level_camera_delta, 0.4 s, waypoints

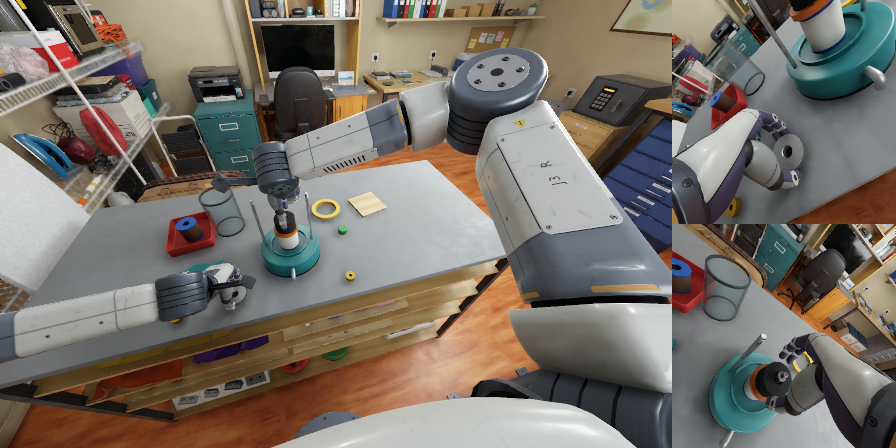R -141 402 436, 0 100 0, -22 0 98, 62, tips 15 7 125, 24 84 125, 6 84 125, -10 42 57, -22 41 52. L -271 552 288, 0 100 -1, 22 -1 -98, 56, tips 15 -11 125, 24 -82 126, 6 -81 125, -10 -40 66, -22 -39 59. Base. Camera 568, 0 71 70, 100 0 0

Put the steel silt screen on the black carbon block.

R522440512500490500502i500503500m500502500r500499506l501499504 L500500500500500500483t501483498i499507500m500508498r500500498l501500498
